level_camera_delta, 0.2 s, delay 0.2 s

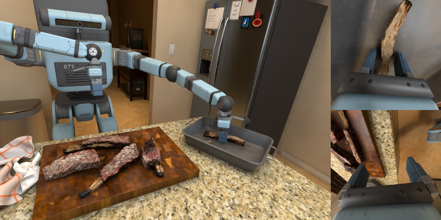R -294 272 811, 11 97 -21, -42 24 87, 94. L 322 456 797, 13 99 -6, -39 0 -92, 46. Camera 1386, 3 38 92, 100 -7 0

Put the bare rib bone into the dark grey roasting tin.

R500500500 L500451500500500500540
